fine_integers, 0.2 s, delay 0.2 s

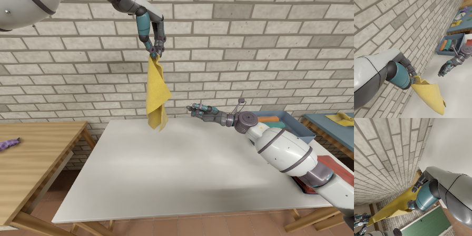R 683 -77 1171, -10 87 48, 61 44 -66, 17, tips 21 32 153, 23 85 154, 8 54 93. L 668 77 1410, 12 -8 -99, -81 57 -14, 0, tips 21 -53 151, 30 -70 154, 6 -68 152. Base. Head 0 38. Camera 174 -1 1503, 79 0 -62, 0 -100 0
68344,-7675,117149,-9866,-4382,-5435,1702,2135,3190,15318,2287,8457,15441,830,5407,9297,66849,7726,141015,-14090,27247,-1860,0,2129,-5331,15052,2967,-7018,15351,566,-6791,15221,0,0,0,-9,6627

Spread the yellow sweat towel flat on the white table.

67492,-3870,118932,-6929,-4871,-7487,1569,2135,3390,15317,2278,8398,15440,799,5410,9324,66847,7776,141118,-14090,27237,-1869,0,2495,-7691,13956,2913,-5206,14593,618,-6204,14923,5,-4,-1,-9,6632
